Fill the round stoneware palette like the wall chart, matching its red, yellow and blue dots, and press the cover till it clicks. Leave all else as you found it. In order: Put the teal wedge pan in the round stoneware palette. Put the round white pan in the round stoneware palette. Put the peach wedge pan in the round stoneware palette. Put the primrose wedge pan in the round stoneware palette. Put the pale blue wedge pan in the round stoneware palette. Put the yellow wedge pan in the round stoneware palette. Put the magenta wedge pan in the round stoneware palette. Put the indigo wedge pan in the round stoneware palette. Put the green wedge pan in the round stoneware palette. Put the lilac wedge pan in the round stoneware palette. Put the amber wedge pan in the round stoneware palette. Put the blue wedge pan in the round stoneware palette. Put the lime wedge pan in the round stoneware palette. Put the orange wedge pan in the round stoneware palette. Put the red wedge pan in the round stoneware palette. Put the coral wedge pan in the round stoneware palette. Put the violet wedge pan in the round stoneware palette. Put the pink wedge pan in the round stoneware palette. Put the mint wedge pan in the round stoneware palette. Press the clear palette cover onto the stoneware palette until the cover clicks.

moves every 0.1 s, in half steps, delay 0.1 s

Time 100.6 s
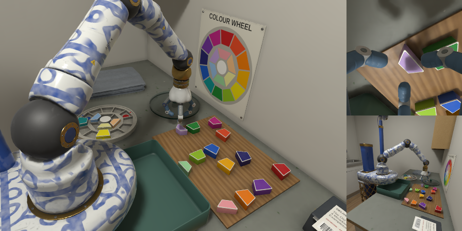C534 R515639444500600498587499452047t500469633i527516633m473516633e471525400

R627500526
R614512524502504499500
R589522519503504497500
R560524513503504497500
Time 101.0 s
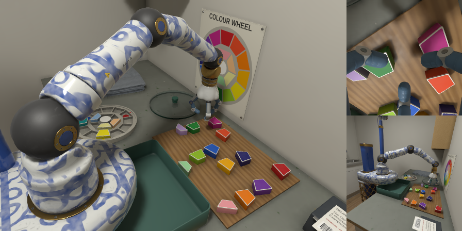C534 R542639449499600499586500449047t500469633i527516633m473516633e487542400

R536518508
R516510506
hold
hold
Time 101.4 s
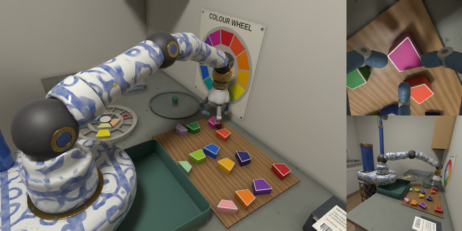C534 R551643451500600500585500447047t500469633i527516633m473516633e494554399

hold
R499512502
R499524502
R501524502
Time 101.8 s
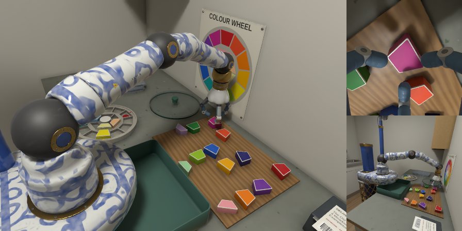C534 R551643451501600500585499447047t500469633i527516633m473516633e493554400

R500516500t500502500i497498500m503498500
R499510498t500504500i495497500m504497500
R500504500m504497500
Rt500503500i495497500m505497500
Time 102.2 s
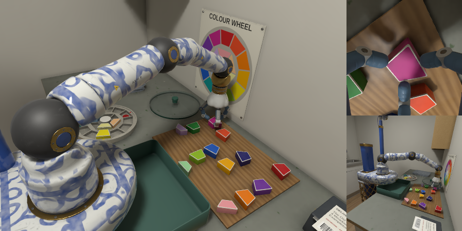C534 R551648451501600500585499447044t500469633i526515633m474515633e494557400

Ri498499499m502499499
Rt500504498i496497497m505497497
Rt500505498
hold
Ri496498498m506496497
R500496500t500506497i495497498m507496496
R500490500i494497498m507495496
R500478500
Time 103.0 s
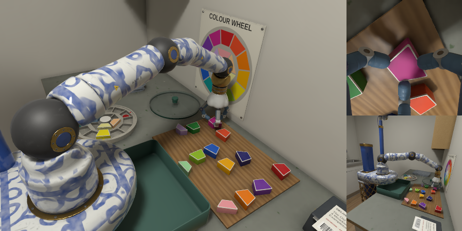C534 R551648451501600500585499447039t500472633i523513632m476514633e494557400

R499468498t500507497i493496497m508494496
R499462498
R500462500
R500476500
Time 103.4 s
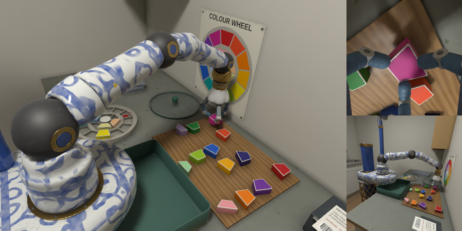C534 R551642451501600500585499447039t500472633i523513633m476514633e493553399

hold
R500498500
hold
R496498501
R482492503500498500500
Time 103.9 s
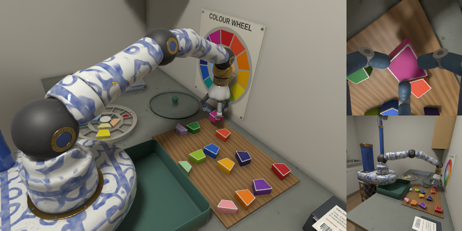C534 R551639451501600500585499447039t500472633i523513633m476514633e493551399

R462484507500494500500
R425480514500486500500
R391482520500480500500m507493495
R375490523500478500500
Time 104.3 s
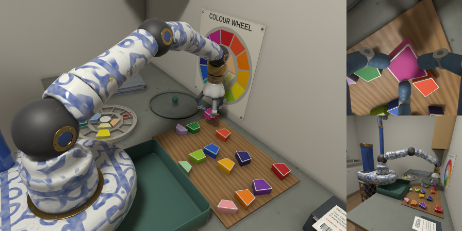C534 R543637453501600500587500452039t500472633i523513633m476514633e487544401

R372496524500476500500
R373500524500476500500
R372500526500476500500
R372500526500478500500
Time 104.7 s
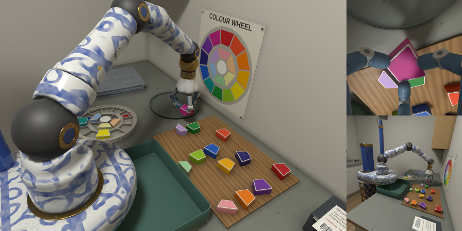C534 R516636458501600501594499467039t500472633i523513633m476514633e472531403

R372502526502476499500
R372502524502476499500
R373500524500478500500
R373500524500478500500
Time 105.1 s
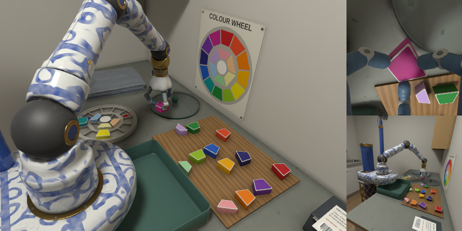C534 R490636464502600502599498484039t500472633i523513633m476514633e458526404

R374502526500476500500
R372502524501476502500
R375504523501478502500
R393512520502480499500t500507496i494497497
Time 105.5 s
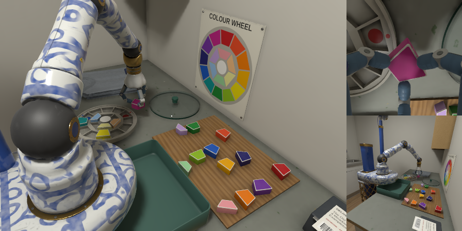C534 R463637470502600503600498501039t500472633i523513633m476514633e445525405

R413518518502484499500
R441518512500490500500
R466514506500494500500
R484508503
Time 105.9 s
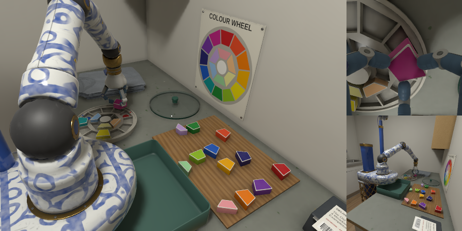C534 R444640474502600503599498512039t500472633i522514633m476514633e436528407

hold
hold
R502498499
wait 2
R502508499500498500500
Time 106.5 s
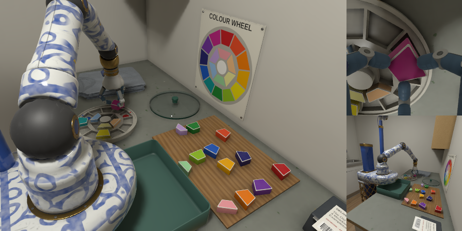C534 R442641474502600504599498514039t500472633i522514633m476514633e435529407

R502516499502496499500
R500518500
R500514500
R500510500i495497497
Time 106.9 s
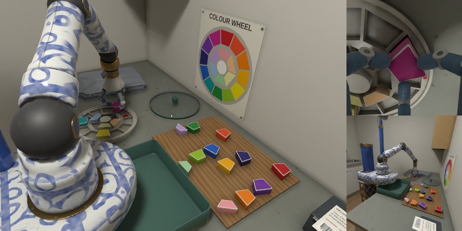C534 R442644474502600504599497515039t500472633i522514633m476514633e435530408

R500508500
R500508500
R500508500
hold
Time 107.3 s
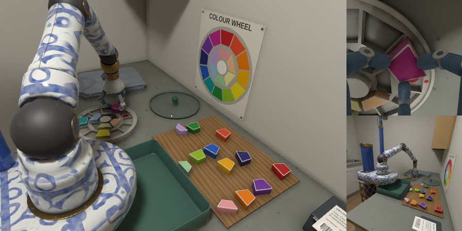C534 R442646474502600504599497515039t500472633i522514633m476514633e435531409

hold
hold
R502504499i495498498
R502510499
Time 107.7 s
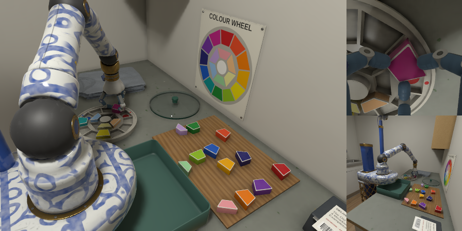C534 R442647474502600504599497515039t500472633i522514633m476514633e435532409

R500508500
Rt500505497i497498498m506494496
Rt500502499i499499499m502498499
R499496498t500499500i501500500m499500500
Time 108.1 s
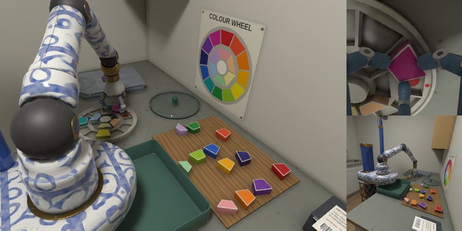C534 R442648474502600504599497515039t500472633i522514633m475514633e435533409

R500486500t500498500i501501500m499501500
R504474499t500497500i502501500m498501500
R516470491t500496500i504502500m497502500
R535472479t500498500
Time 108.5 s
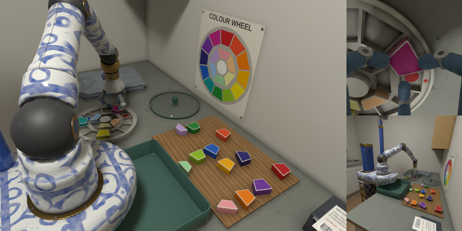C534 R442644474502600505599497515042t500470633i524515633m474515633e435531409

R569474460498500501500i503501500
R600478443e549456475
R618486433e559460474
R621494430
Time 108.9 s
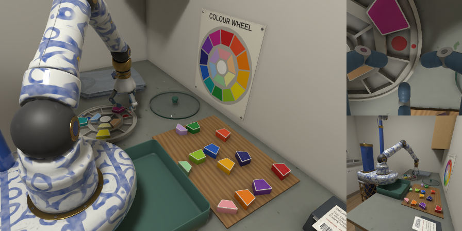C534 R459640465502600504599498515047t500468633i527516633m472516633e442523404

R621498430498502501500
R621498430
R621498430498500501500
R621498430
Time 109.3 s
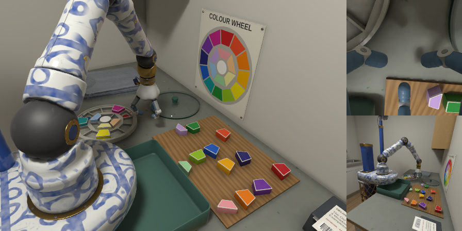C534 R484639449501600504599498515047t500468633i527516633m472516633e457517398

R619498431498500501500
R621498430
R621498430
R621498430498500499500
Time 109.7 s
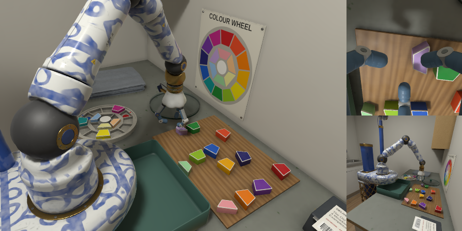C534 R509639434501600503599499515047t500468633i527516633m472516633e472515391

R621498430
R619498431498500501500
R621498430498502501500
R621500430
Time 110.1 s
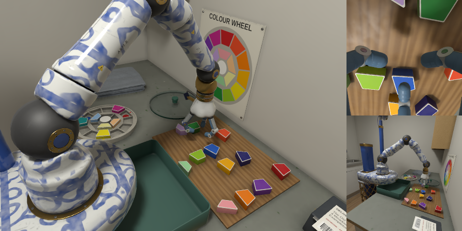C534 R534638419500600501599500515047t500468633i527516633m472516633e487518384

R621498430
R616500434498500499500
R604512442
R584524452
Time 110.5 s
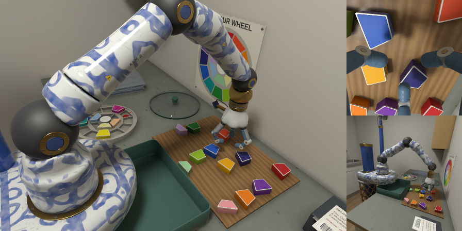C534 R559639404500600500599500514047t500468633i527516633m472516633e500525376

R555524467
R532516480
R512508492
hold
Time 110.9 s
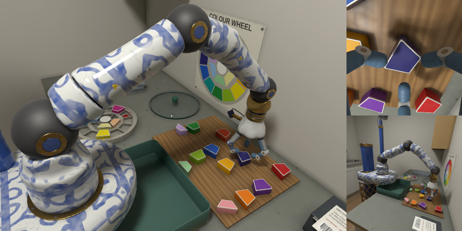C534 R570643398500600500599500514047t500468633i527516633m472516633e508533373

R500500500
hold
R500502500
R498514501
R498524501
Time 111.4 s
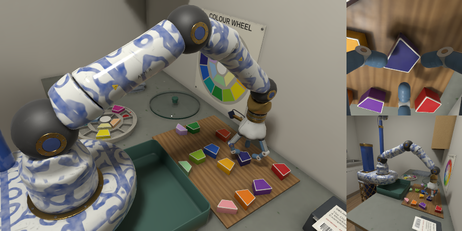C534 R570643398501600500599499514047t500468633i527516633m472516633e508533372

R500524500
R500516500t500502500i497498500m502499500
R500508500t500504500i495497500m504497500
R500504500
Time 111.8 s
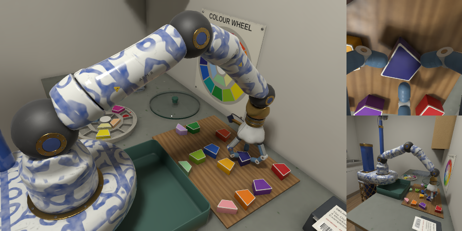C534 R570648398500600500599500514046t500469633i526515633m473516633e509536373

R500502500i495497500m505497500
Ri499499499m501499499
Rt500504499i496498498m504498498
Rt500505498i495497497m505497497
hold
R500500500
R500496500
R500490500
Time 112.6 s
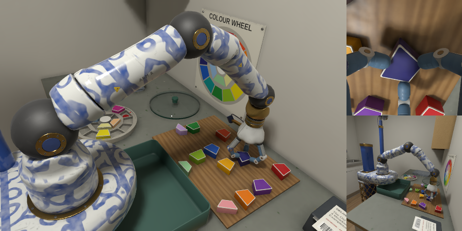C534 R570648398501600500599500514039t500472633i523514633m475514633e510536373

R500478500
R500468500t500505498i493496496m507497496
R500460500t500504498i494497497m506497497
R500462500
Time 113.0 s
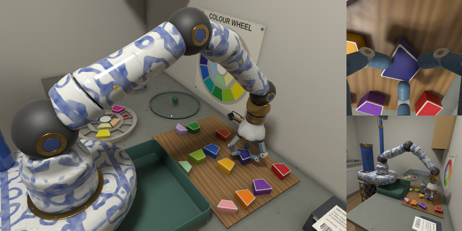C534 R570644398501600500599499514039t500473633i524513633m475514633e509534373

R500474500t500505498i492496496m507497497
Rm508497496
Rt500506497i491496495
hold
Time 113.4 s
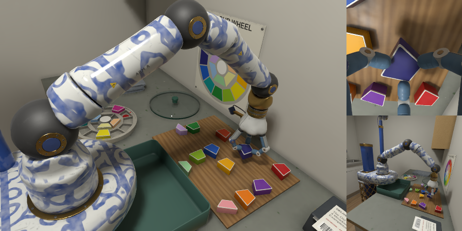C534 R570639398501600500599499514039t500473633i524513633m475514633e507530372

R498498501m509497496
R483490507501504502500
R462484518501508502500
R423480536500514500500
R390484552500520500500
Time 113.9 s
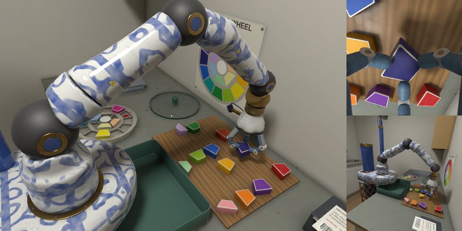C534 R566637400500600500599500511039t500473633i524514633m475514633e505528373

R372490560500524500500
R372496560499526502500
R373500557499526502500
R370502560499526502500
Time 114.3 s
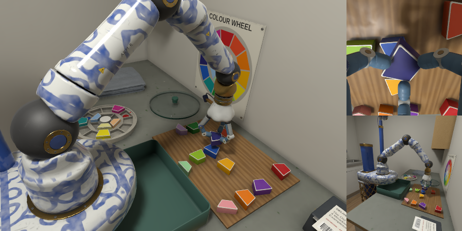C534 R542635412500600500600500495039t500473633i524514633m475514633e490517380

R372500560501526502500
R372500560501526502500
R374500559501524502500
R372500560499524502500
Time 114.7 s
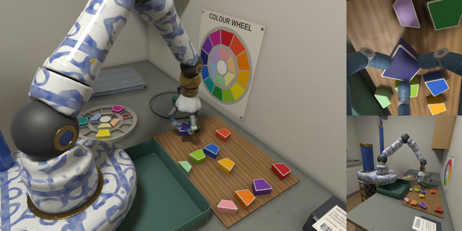C534 R518636423500600500598500478039t500473633i524514633m475514633e474513387

R372500560498526501500
R372502560500526500500
R372502560501526502500
R372500560501526502500
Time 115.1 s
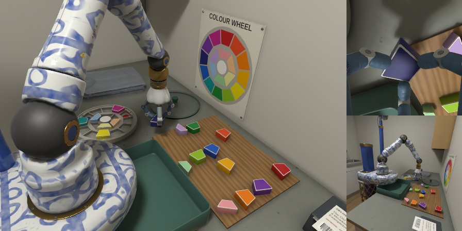C534 R488636438500600500591500458039t500473633i524514633m475514633e457512394

R372500560501524502500
R372500560501524502500
R372502560501526502500
R372500560501526502500
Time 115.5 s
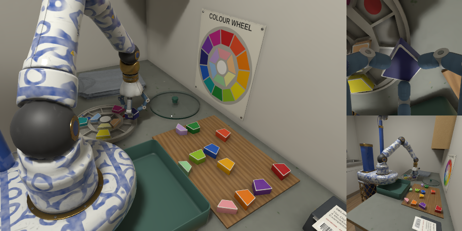C534 R461636451499600500582501443039t500473633i524514633m475514633e440515398

R372500560500526500500
R376502559500524500500
R390512552501522502500
R410518542501518502500
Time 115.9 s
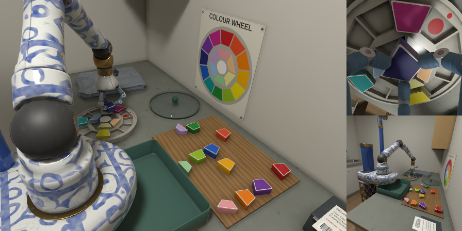C534 R434637464499600500570501428039t500473633i524514633m475514633e424523401

R439520527501512502500
R465514517502508501500
R486508508
hold
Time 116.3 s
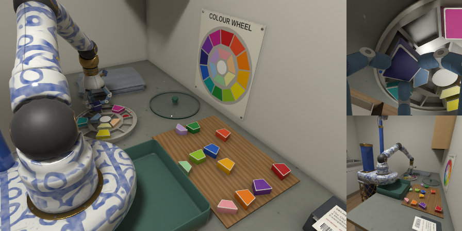C534 R420640471498600500562501422039t500473633i524514633m475514633e416530404

hold
hold
hold
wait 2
Rt500505498i490496495m509498496
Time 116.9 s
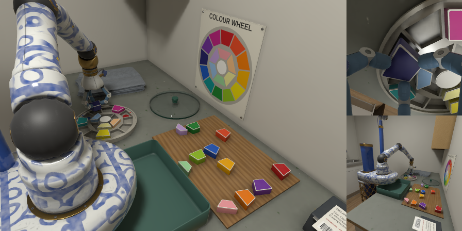C534 R419641471498600501562502422039t500473633i524514633m475514633e416531404

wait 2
R499508498
R499516498498500499500
R500518500
R500516500
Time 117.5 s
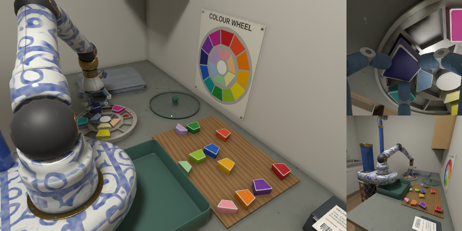C534 R419643471499600500562501421039t500473633i524514633m475514633e416532405

R500512500
R500510500
R500506500
R500506500
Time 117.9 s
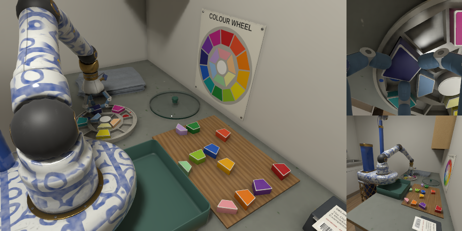C534 R419646471499600500562501422039t500473633i524514633m475514633e416534406

hold
hold
hold
R499506498
R500510500
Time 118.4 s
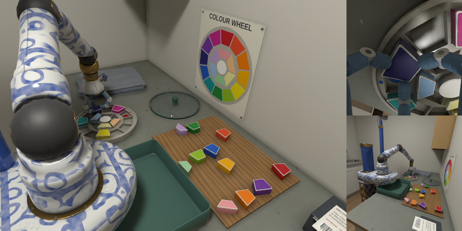C534 R419646471499600500562501421039t500473633i524514633m475514633e416535406

R500508500
Rt500503498i492497496m507499497
Rt500501499i497499499m503499499
R500496500t500499500i501500500m499500500
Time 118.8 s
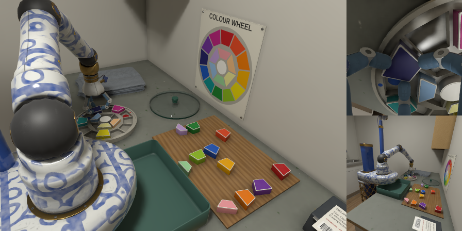C534 R419648471499600500562501422039t500473633i524514633m475514633e416536406

R500484500t500498500i501501500m499501500
R504474499t500497500i502501500m498501500
R517472495t500496500i504502500m497502500
R537474491500502500500m498501500
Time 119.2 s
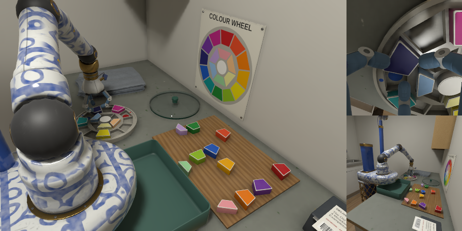C534 R420645471498600500562501422042t500471633i525515633m474515633e416534406

R574474482500504500500i502501500
R606476472500504500500
R626484466500506500500
R628492468499506498500
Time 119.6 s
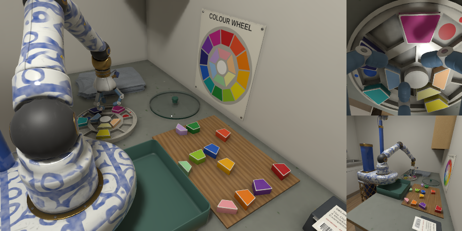C534 R437640466498600500560501420047t500469633i527516633m473516633e423527404

R628496468499506498500
R630498467
R628498468499504498500
R628498468499506498500
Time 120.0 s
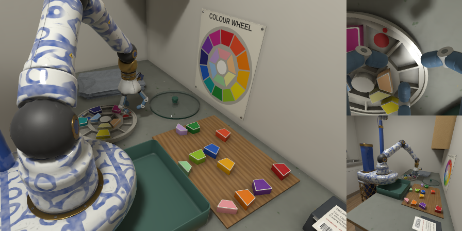C534 R464639459499600501557501418047t500469633i527516633m473516633e437522403

R628498468499506498500
R630498467500506500500
R628498468500506500500
R629498465499506498500
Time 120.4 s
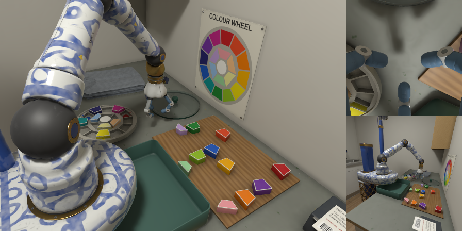C534 R491639452499600500553501415047t500469633i527516633m473516633e452522403

R628498466499504498500
R624500469499504498500
R609512473500504500500
R587522478500504500500
